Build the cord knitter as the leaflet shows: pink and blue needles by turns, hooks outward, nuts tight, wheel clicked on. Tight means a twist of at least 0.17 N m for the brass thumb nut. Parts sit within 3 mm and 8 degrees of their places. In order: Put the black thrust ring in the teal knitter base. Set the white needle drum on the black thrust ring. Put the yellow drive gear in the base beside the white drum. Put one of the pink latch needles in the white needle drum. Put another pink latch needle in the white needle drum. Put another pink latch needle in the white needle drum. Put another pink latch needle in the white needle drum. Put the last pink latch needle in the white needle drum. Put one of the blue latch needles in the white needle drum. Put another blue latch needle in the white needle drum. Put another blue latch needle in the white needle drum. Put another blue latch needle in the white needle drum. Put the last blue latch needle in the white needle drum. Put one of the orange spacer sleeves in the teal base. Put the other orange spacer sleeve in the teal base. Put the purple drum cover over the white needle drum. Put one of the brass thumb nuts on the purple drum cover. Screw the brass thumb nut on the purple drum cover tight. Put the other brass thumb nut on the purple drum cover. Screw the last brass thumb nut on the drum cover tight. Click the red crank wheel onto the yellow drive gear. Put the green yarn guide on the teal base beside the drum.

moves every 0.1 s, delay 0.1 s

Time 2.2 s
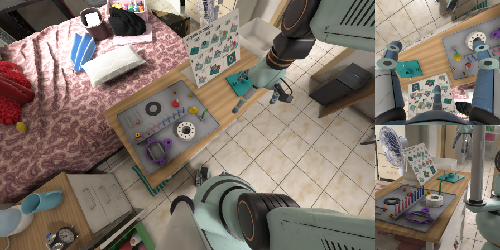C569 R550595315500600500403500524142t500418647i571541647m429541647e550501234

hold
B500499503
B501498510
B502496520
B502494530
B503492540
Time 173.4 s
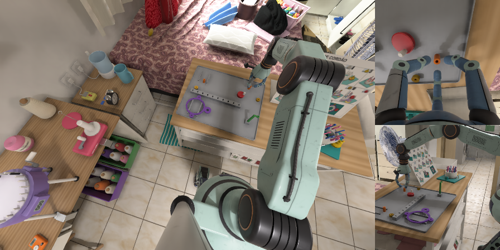C569 R597665384499600500580501560032t500476646i520512647m479512647e573568308

hold
R500502500
hold
Rt500504500i496498500m505498500
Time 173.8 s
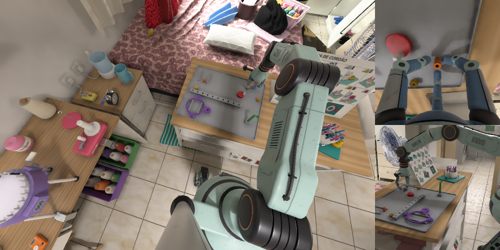C569 R597668384499600500580501560032t500476646i520512647m479512647e573569309

hold
Rt500504500i496498500m505497500
Rt500504500i496497500m505497500
Rt500504500i496497500m504497500
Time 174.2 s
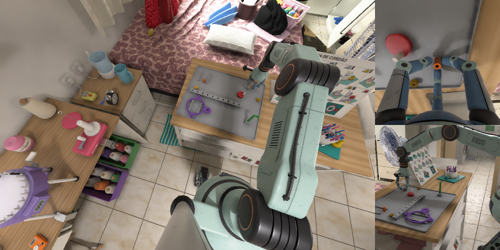C569 R597668384499600500580500560023t500480646i517510647m484510647e573569309

Rt500504500i496497500m505497500
Rt500504500i495498500m505497500
Rt500504500i495498500m505497500
R500495500t500501499i497499498m503498498
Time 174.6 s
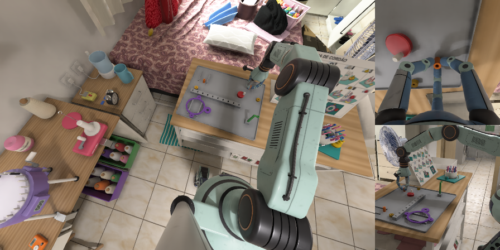C569 R597668384499600500580500560014t500485647i513507647m488507648e573569309

R500487500t500504497i493496495m507496495
R500481500t500505497m508496495
R500480500i494496497m507497496
R501484500
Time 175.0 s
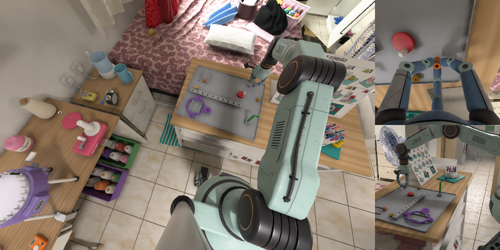C569 R597662384500600500580500560012t500485646i512507646m489506646e573566308

R500493500
hold
hold
hold
R501493500
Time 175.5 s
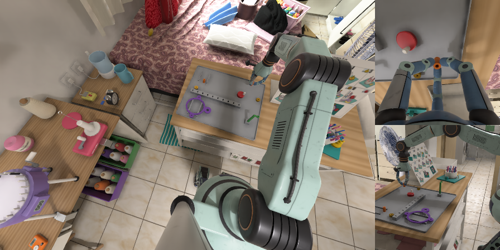C569 R597659384499600500580500560012t500485646i512507646m489506646e573564307

R501484500
R501470499
R502460497
R509461489500499500500
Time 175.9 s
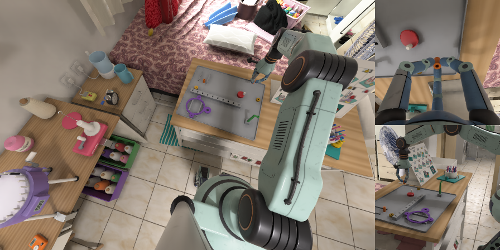C569 R598652384500600500580500560012t500485646i512507646m489506646e573560306

R517471478500497500500
R527484465500496500500
R534494456499495500500
R538499451499494501500
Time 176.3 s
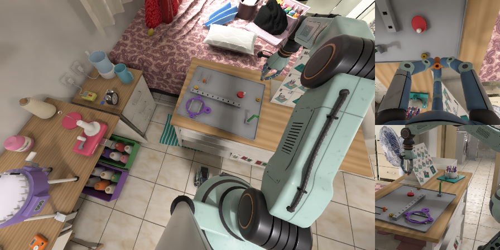C569 R605639375500600501578500562012t500485646i512507646m489506646e575547299

R539500451500494501500
R539500450500494500500
R538500451499494500500i494495496m505496497
R538500451499495500500
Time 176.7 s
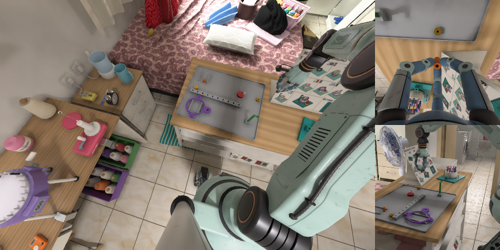C569 R622639354499600501572500569012t500485646i512507646m489506646e582537288

R538500451499495500500
R539500451499494500500
R539500451500494500500
R539500451500494500500
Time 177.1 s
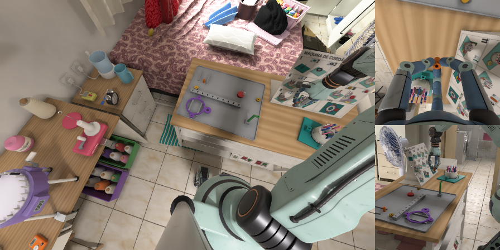C569 R639639333498600500566501575012t500485646i512506646m489506646e589532278

R539500450499494500500
R538500451499494500500
R538500452500495500500i495496498m507497497
R539500451500495500500
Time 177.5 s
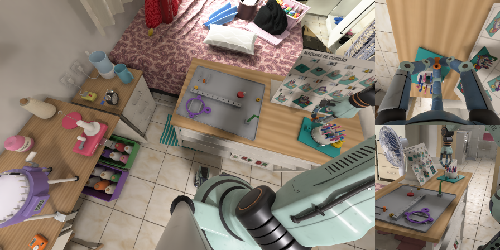C569 R656639312498600500559501581012t500485646i512506646m489506646e597530269

R538501452499494500500
R532506458499495500500
R526513467499496500500
R516523480
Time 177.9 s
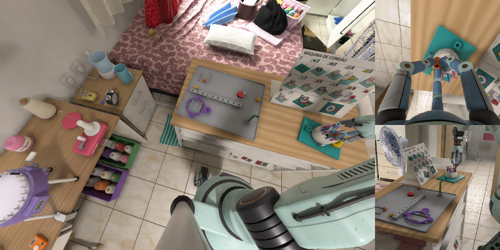C569 R672640292497600500552502585012t500485646i513506646m489506646e606533261

R507529491500499500500
R502526498
R500518500
R499510500500500499500i493497497m506497497
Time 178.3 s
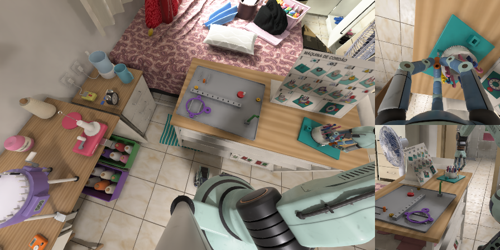C569 R676651286496600500550502586012t500485646i513506647m489506646e612539260

hold
hold
hold
R500502502
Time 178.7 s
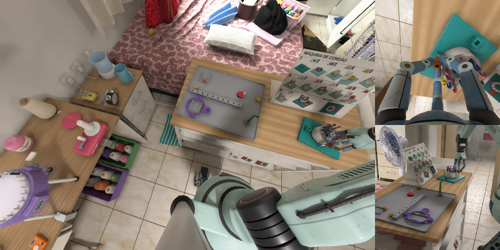C569 R676653286497600500550502587012t500485646i512506647m489506646e613540261

R500504503
R500506502501500499500
R500507500
R499505499
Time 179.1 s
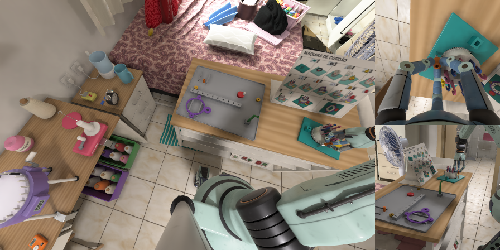C569 R676655287498600500550501587012t500485646i512506647m489506646e613540261

hold
hold
hold
R500505500
R500512500
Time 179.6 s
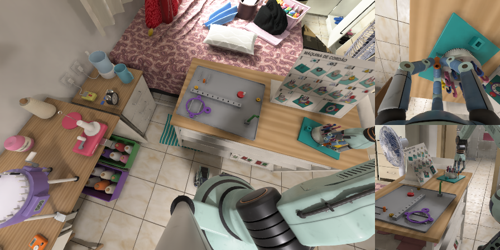C569 R676656287498600501550501587012t500485646i512506647m489506646e613541261

R500517500
R500519500
R500516500
R500511500t500504498i495497497m504497498
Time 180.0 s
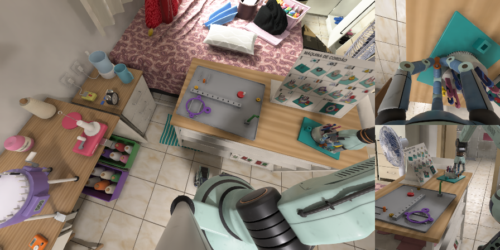C569 R676663287498600501550501587012t500485646i512506647m489506646e615544262

Rt500501499i498499499m501499499
Rt500499500i501501500m499501500
Rt500497500i503502500m498502500
Rt500496500i504502500m497502500
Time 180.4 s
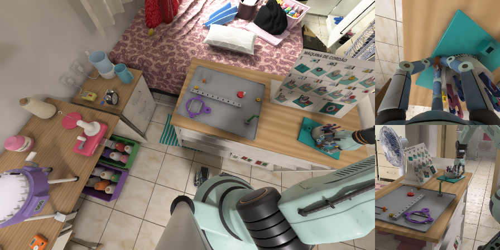C569 R676666287498600501550501587014t500484646i513506647m488506647e616546263

Ri503502500
Rt500499500m498501500
Rt500501500
Rt500501500i501501500m497502500
hold
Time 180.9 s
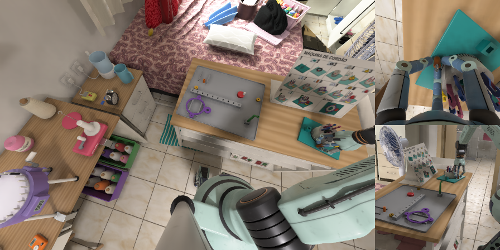C569 R676666287498600501550500587021t500481646i517509647m485508647e616546263

Rt500499500
Ri500501500
hold
R500499500
R500493500
R500486500
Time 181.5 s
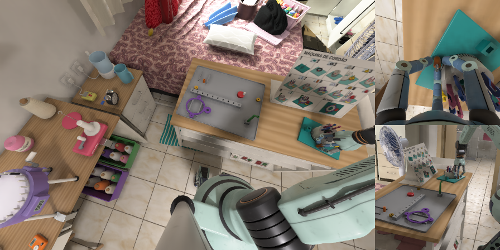C569 R676665287498600501550501587024t500480646i517510647m483510647e616546262

R500477500
R500469501
R498462502
R494460505t500500501
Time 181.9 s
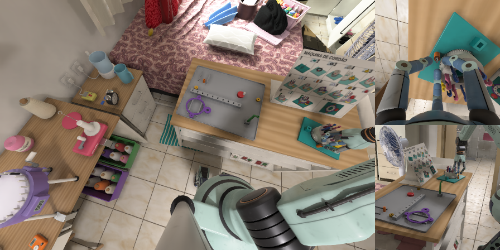C569 R676656287498600501550500587024t500480646i517510647m482510647e613540261

R482469513500499501500
R469480523500497501500
R458491531499497500500
R451497536499497500500
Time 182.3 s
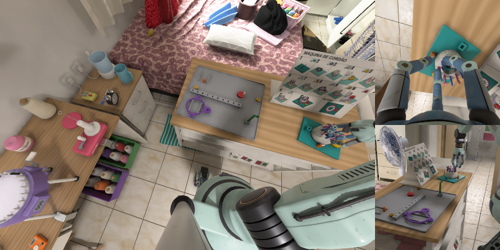C569 R668643292498600501549500587024t500480647i517510647m482510647e604532261

R448500538500496500500
R449500538501496500500
R448500538501496501500
R447500538500496501500
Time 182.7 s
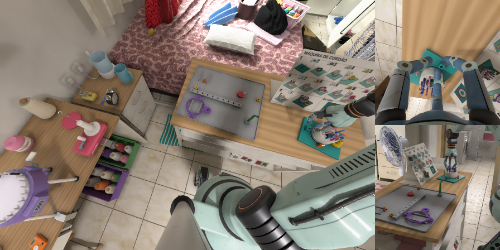C569 R647642308499600500544500590024t500480647i517510647m482510647e592526267

R449500538500497500500
R448500538500497500500
R448500538500496501500
R448500538500496501500
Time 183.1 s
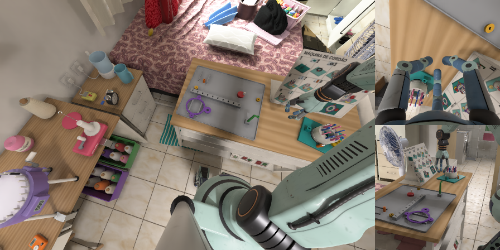C569 R624642324499600500539500592024t500480647i517510647m482510647e581524273

R449500538501496501500
R449501537501496500500
R448500538500496500500
R449500538500497501500
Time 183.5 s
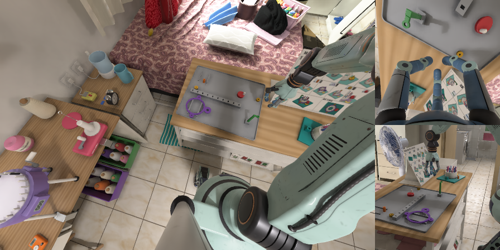C569 R601642340499600500534500594024t500480647i517510647m482510647e571525280

R448500539501497501500
R448501538501496500500
R449500538501496500500
R449500537500496500500
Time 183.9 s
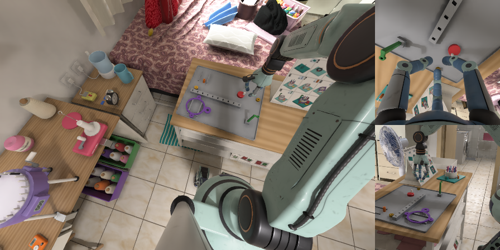C569 R578642357500600500529500596024t500480647i517510647m482510647e562529288

R449500538500496500500
R449501538501496501500
R449501538501497501500
R448500538500497500500
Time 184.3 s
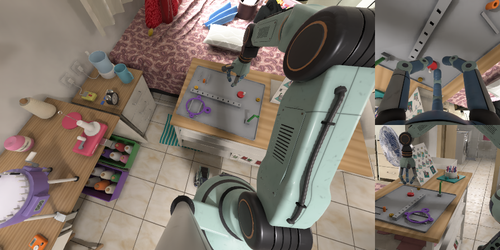C569 R556642373500600500523500597024t500480647i517510647m482510647e552537297

R448500539500496500500
R449502538501496500500
R455507533501497500500
R462514528501497500500
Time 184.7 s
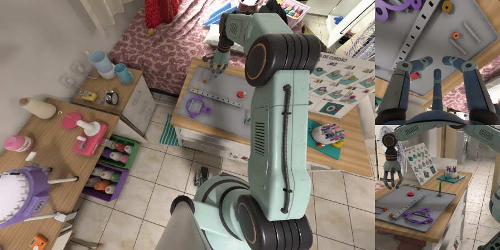C569 R533642389500600499518501598024t500480647i517510647m482510647e541553307

R476527519
R489537509501499501500
R497532503
R500522501
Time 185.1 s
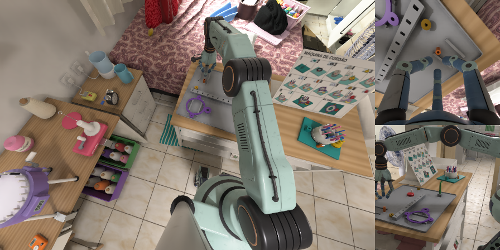C569 R522653397501600499515501599024t500480647i517510647m482510647e535572313

R500510501
hold
hold
hold
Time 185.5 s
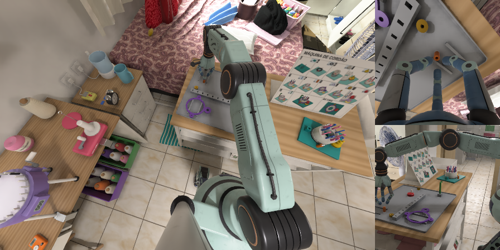C569 R522659397500600500515500599024t500480647i517510647m482510647e534576314

R502509499
R502518499
R502523499
R501520500
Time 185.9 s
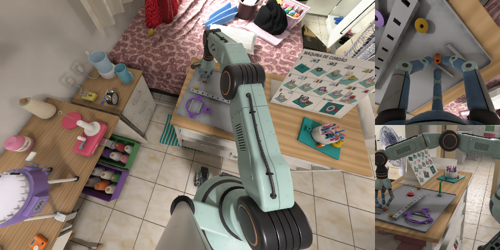C569 R522664397500600500515500599024t500480647i517510647m482510647e535577314

R500512500
R500504500
hold
Rt500506500i496497500m504497500
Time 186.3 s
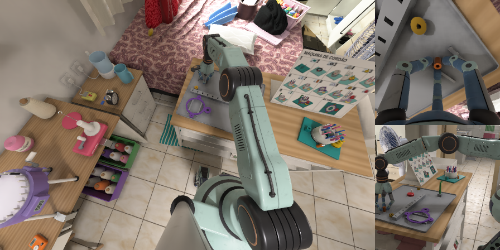C569 R522668397500600500515500599024t500480647i517510647m482510647e535580315

hold
Rt500506500i495497500m505497500
Rt500506500i495498500m505498500
R500499500t500506500i497499500m503499500
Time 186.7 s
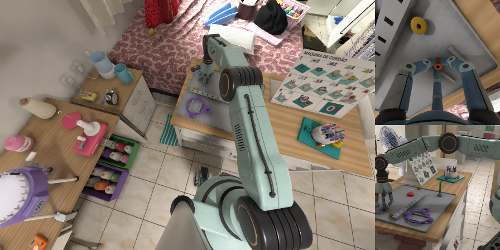C569 R522668397500600500515500599014t500486647i513507647m486508647e535580315

R500491500t500503498i496498498m505498498
R500483500t500505496i492495495m508495495
R500480500
R500481500
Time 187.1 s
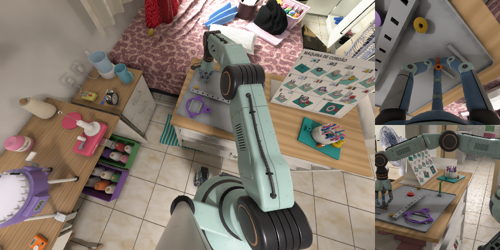C569 R522663397500600500515500599012t500488647i513507647m487507647e535577314

R500488500m507497496
Ri493497496
hold
hold
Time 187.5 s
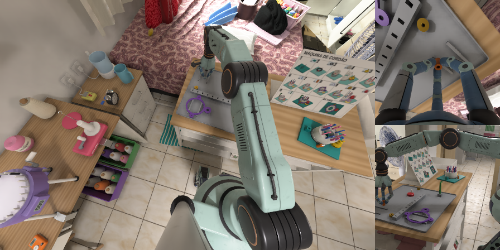C569 R522659397500600500515500599012t500488646i513507646m487507646e535575314

R500492500
R503484499500501500500
R513476493500503500500
R525475487500506500500
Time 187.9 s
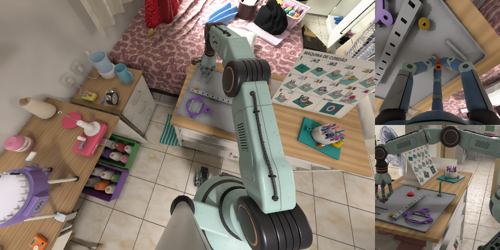C569 R523655396500600500516500599012t500488646i513507646m487507646e535572313

R540482480500510500500
R552492474500512500500
R558496472500514500500
R557496472499514500500
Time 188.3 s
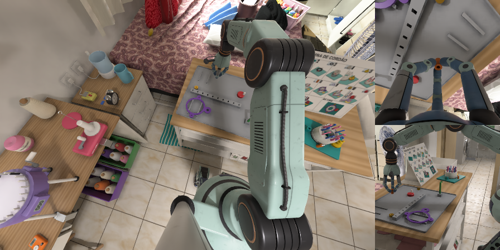C569 R542648388500600501531499595012t500488646i513507646m487507646e544554307

R558497471499514499500
R558497471500514499500
R559497471500514500500
R557497472500514500500
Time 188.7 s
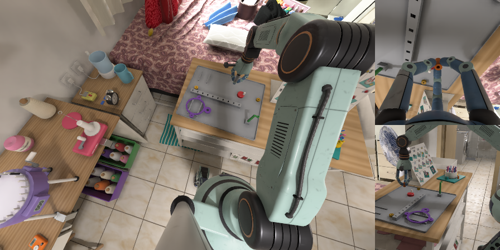C569 R567647375500600501550499586012t500488646i513507646m487507646e556543300

R558498472499514499500
R558497472499514499500
R557497472500514500500
R557497472500514500500
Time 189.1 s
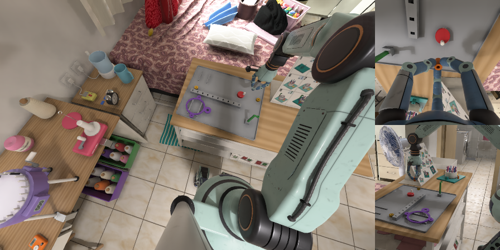C569 R593646363500600501568499574011t500488646i513507646m487507646e568537294

R558497472500514500500
R558497472500514499500
R559497471500514499500
R557497472500514500500
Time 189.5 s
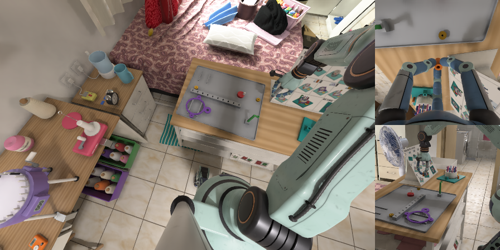C569 R618644351500600501582499558011t500488646i513507646m487507646e579535288

R558498472500514500500
R559498472500514499500
R558498472500514499500
R558497471500514500500
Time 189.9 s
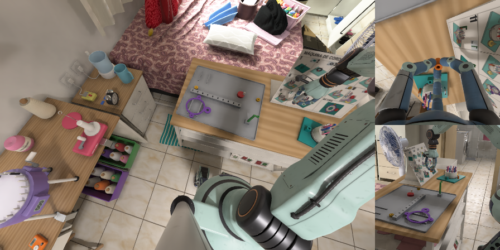C569 R644643339500600502592499539011t500488646i513507646m487507646e591538283

R558498471500514500500t500504498i492497496m508497496
R558497472500514499500
R559497472500514499500
R558498472500514500500
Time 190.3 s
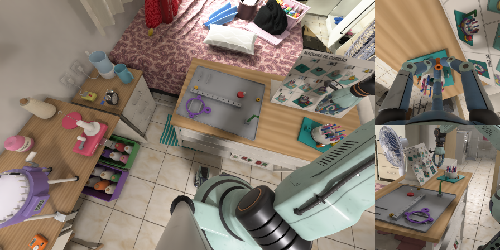C569 R669642327501600502598499519011t500488646i513507646m487507646e604544277

R551500475500512500500
R544504478500510499500
R528515486500507499500
R515525493500504499500
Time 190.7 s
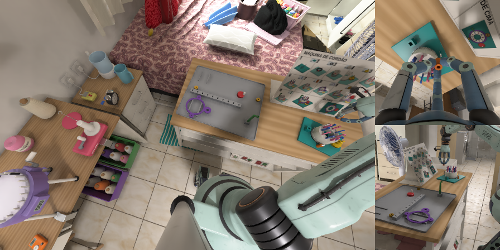C569 R690643317501600502600499502011t500488646i513507646m487507646e616557273

R506526498
R501520500
R499511501
hold
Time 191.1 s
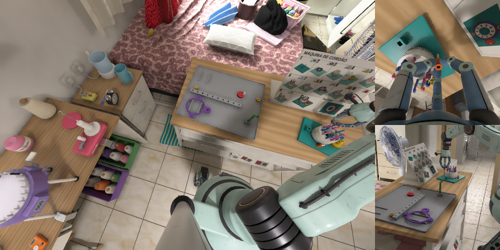C569 R692653316501600502600499500011t500488646i513507646m487507646e620564272

hold
hold
R501501499
R501503499499500500500
R501506499
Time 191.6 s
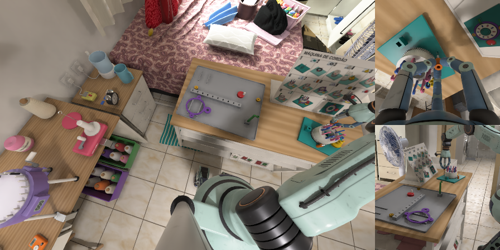C569 R692653316501600502600499500011t500488646i513507646m487507646e620565273

R500507500
R500507500
R500505500
R500503500t500503499m508498497
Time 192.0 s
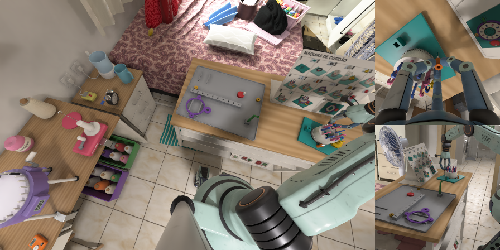C569 R692656316501600501600499500011t500488646i513507646m487507646e621566273

hold
hold
hold
R500505500i491498496m509497496
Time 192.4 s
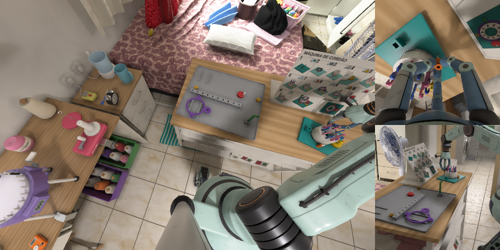C569 R692657316501600501600499500012t500488646i513507646m487507646e621567273

R500511500
R500517500
R500520500
R500517500
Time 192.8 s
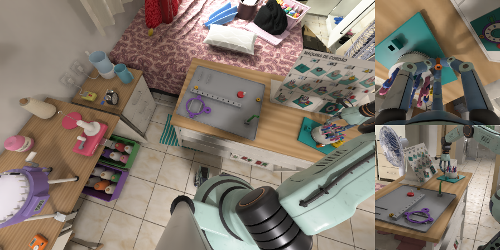C569 R692662316501600501600499500012t500488646i513507646m487507646e621569273

R500510500t500502499i493498497m506498497
R500505500t500501499i498499499m502499499
R500502500t500499500i501501500m499501500
Rt500497500i503502500m497502500
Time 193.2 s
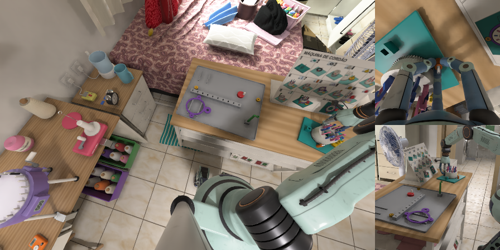C569 R692666316501600501600499500013t500488646i513507646m487507647e622572274

Rt500495500i504503500m496503500
Rt500493500i505503500m495503500
Rt500495500i502501500m497502500
Rm499500500
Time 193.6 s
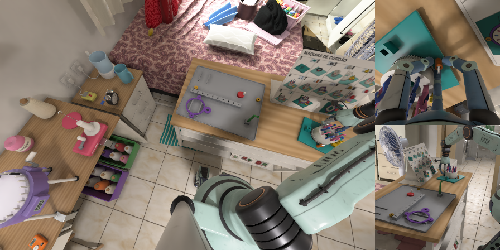C569 R692666316501600501600499500024t500481646i518510646m483510646e622572274

hold
Rm501499500
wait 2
R500492500
R500483500
R500475500
